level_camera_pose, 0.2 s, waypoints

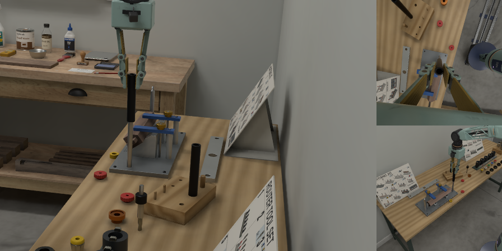R -147 408 1697, 1 100 0, -100 1 5, 25. Camera 1558, 2 30 95, 100 -6 0
R463602674501600500400501505025

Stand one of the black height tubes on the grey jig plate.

R463607674501600500400501505000
